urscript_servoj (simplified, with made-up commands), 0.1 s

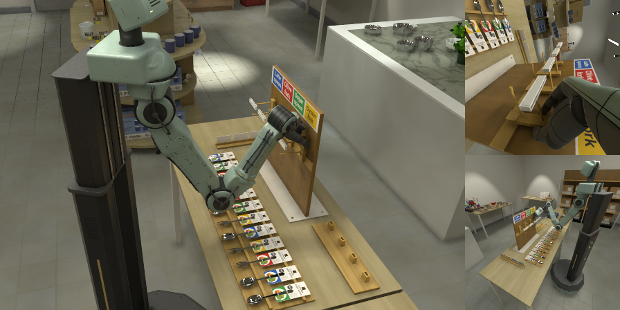R joints -20 23 129 42 -105 -82, 525 309 329, 63 30 -71, -43 90 0, 11, tips 18 36 148, 21 79 150, 8 54 76, -14 51 67. Torso joints 671. Base. Camera 495 -1131 1201, -13 82 -55, 98 17 2
servoj([-0.3541, 0.3960, 2.2467, 0.7361, -1.8341, -1.4231])
rq_move(230)
set_thumb([0.018, 0.036, 0.148])
set_index([0.021, 0.079, 0.150])
set_middle([0.008, 0.054, 0.076])
set_ring([-0.014, 0.051, 0.067])
set_torso([0.671])
set_base([0.000, 0.000, 0.0000])

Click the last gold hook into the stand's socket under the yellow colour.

servoj([-0.3529, 0.3979, 2.2578, 0.7402, -1.8442, -1.4145])
rq_move(203)
set_thumb([0.019, 0.026, 0.148])
set_index([0.020, 0.087, 0.150])
set_middle([0.008, 0.053, 0.083])
set_ring([-0.014, 0.050, 0.073])
set_base([0.000, 0.000, 0.0003])
